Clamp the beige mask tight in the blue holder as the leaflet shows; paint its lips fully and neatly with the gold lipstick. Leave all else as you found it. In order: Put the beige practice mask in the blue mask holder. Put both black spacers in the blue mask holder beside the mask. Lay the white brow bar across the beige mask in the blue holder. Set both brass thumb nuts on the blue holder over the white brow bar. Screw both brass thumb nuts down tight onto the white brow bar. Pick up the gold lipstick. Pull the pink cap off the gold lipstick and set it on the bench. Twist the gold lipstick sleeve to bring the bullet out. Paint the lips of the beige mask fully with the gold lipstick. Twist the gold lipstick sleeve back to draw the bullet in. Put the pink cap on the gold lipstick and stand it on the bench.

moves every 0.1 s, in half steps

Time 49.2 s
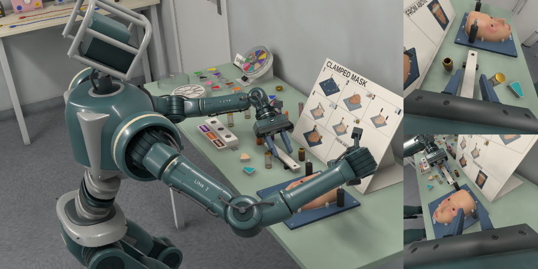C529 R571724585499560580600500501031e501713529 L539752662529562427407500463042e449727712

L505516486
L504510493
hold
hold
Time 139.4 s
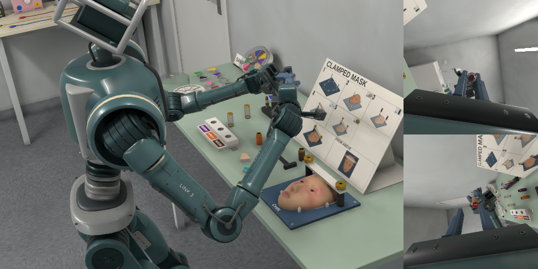C529 R543678626516500599500600500034e486718531 L547677643547465419450414508017e448716695

R500500502494500462500
R501500504489500424500
R501500504485502411500
R499500504485502411500e500498500
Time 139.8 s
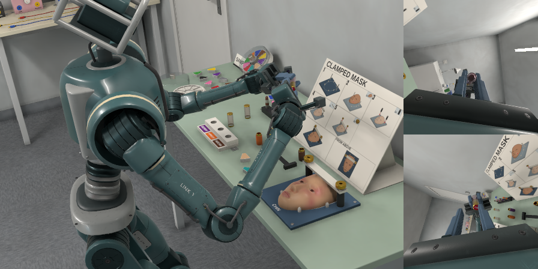C529 R543678627517500599550586491034e486718530 L547677643547465419450414508017e448716695

R499500504485500409500
R501500504485500411500
R501500504485500411500
R501500504485500409500e502500501
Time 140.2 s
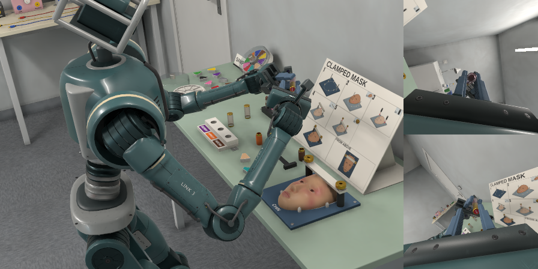C529 R543678628516500599589543485034e487717530 L547677643548465419450414508017e448716695

R501500504485502409500
R499502504485502411500
R499502504485500411500
R503502503485500409500
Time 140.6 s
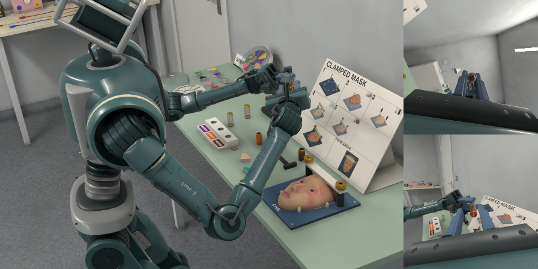C529 R543678629517500599593468484034e488716529 L547677643547465419450414508017e448716695

R503504505485500409500e501498504
R504508507485500411500
R504510507485500411500
R506510507485502411500
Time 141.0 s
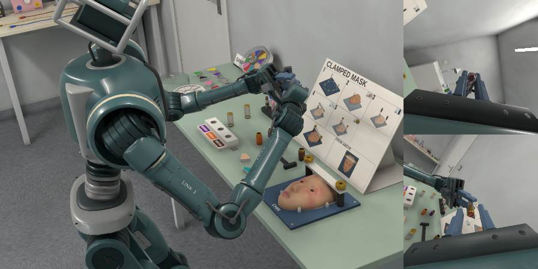C529 R544680630516500599552415491034e488716530 L547677643548465419450414508017e448716695

R507506511487502427500
R504506517490500443500
R504504524494500469500
R504500524499500488500
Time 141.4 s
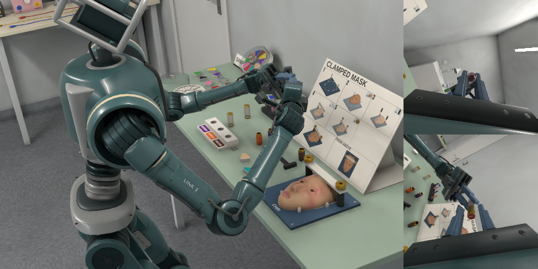C529 R545681634517500599520402497034e489715532 L547677643548465419450414508017e448716695

R503498520
R502500514
hold
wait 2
R500500500500500500466
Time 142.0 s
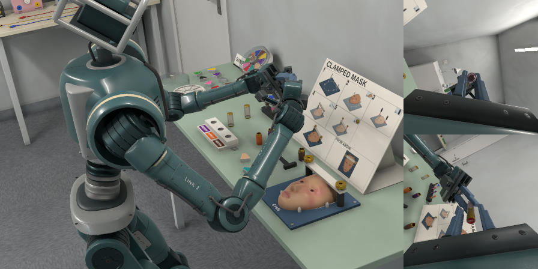C529 R546681636517500599519402497034e490715534 L547677643547465419450414508017e448716695

hold
hold
hold
hold
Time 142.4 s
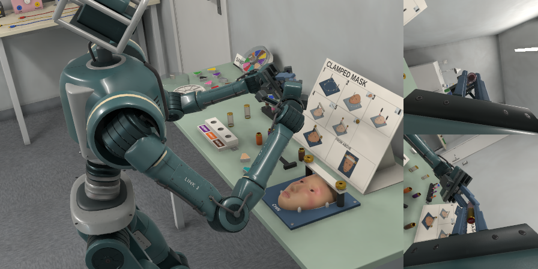C529 R546681636517500599519402497016e490715534 L547677643547465419450414508017e448716695

hold
R500500498e497504503 L502500501
R500500494e496504501 L501500506
R498500490e497504495 L502500510
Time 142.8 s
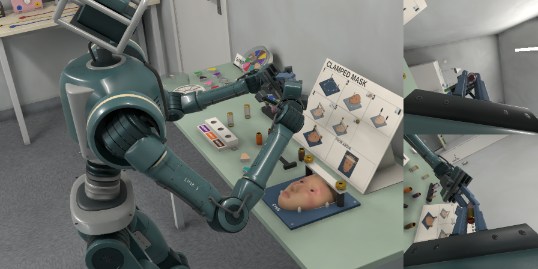C529 R546681636517500599519402497016e490715535 L547677643547465419450414508017e448716695

R498500486 L504500516
R499500482 L506500523
R498498484 L502500514
R498500486 L502500514
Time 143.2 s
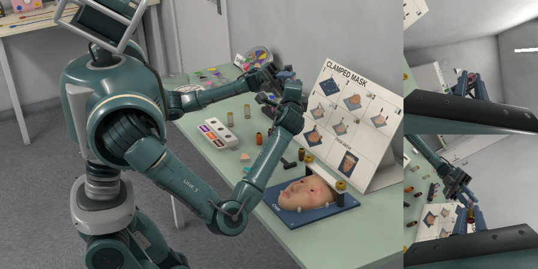C529 R545681633517500599519402497016e489716532 L548677646547465419450414508017e448715696

R498500484 L502500516
R495500481 L505500519
R495500479 L506500523
R497502482 L503500520
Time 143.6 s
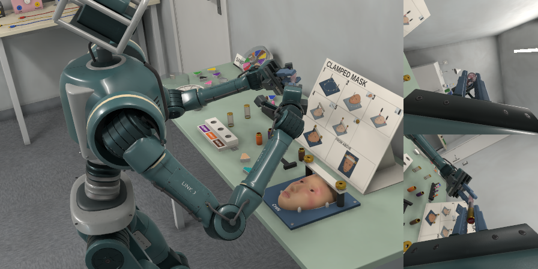C529 R544681629517500599519402497016e488716529 L549677651547465419450414508017e449714697

R499500490
hold
hold
hold
L493532529522494496500
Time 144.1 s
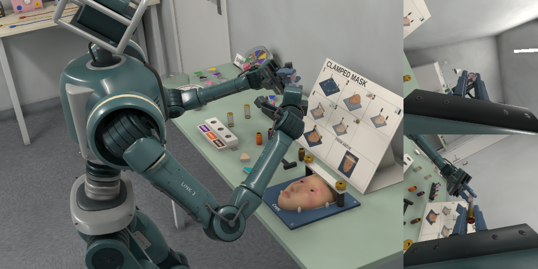C529 R544681628517500599519402497016e488716528 L549677651547465419450414508017e449714697

L487566561546490492500
L483578579555490490500
L482578575555490488500
R500500500 L482578575555492488500
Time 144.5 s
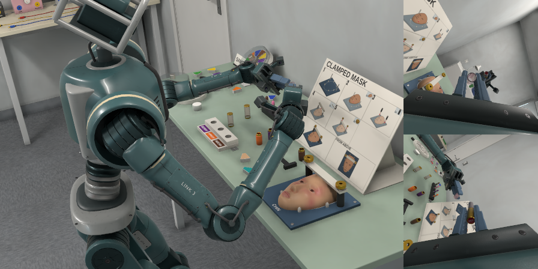C529 R544681628517500599519402497016e488716528 L546692666553492416445421473017e442709707

L481578577555496490500
L480576575555500490500
L481576577555502490500
L481576577556506492500
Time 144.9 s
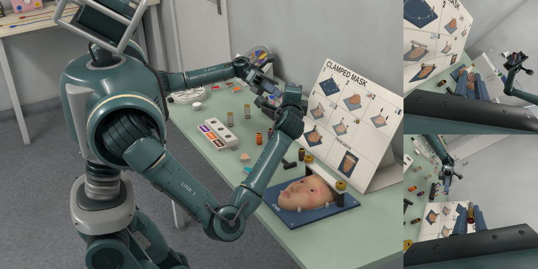C529 R544681628517500599519402497016e488716528 L541709682555522420440444443017e437703714

L481574577554508492500
L479574580554510494500
L479574580554512494500
L479574578554516494500
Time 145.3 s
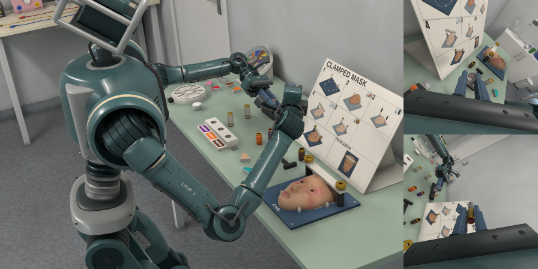C529 R544681628517500599519402497016e488716528 L537725700552550431433473431017e436698718

L479574578551516497500
L482572567543514499500
L486572549533512500500
L492570527520508499500
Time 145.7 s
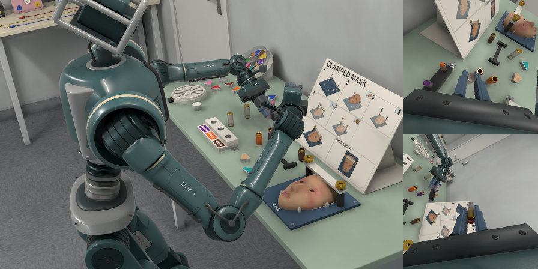C529 R544681628517500599519402497016e488716528 L533742714546570445425497433017e437696718

L499562511
L499554502
L498542500
L500526500
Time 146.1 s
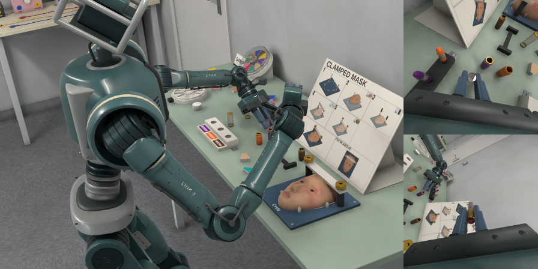C529 R544681628517500599519402497016e488716528 L533753715546571447425500434017e440699715

L500514500
L500506500502500500500
hold
L500506500500500502500
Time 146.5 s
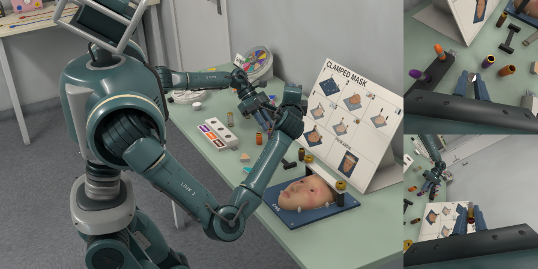C529 R544681628517500599519402497016e488716528 L533754715546571448425501434017e440700715

hold
hold
L500506500500500500519
hold
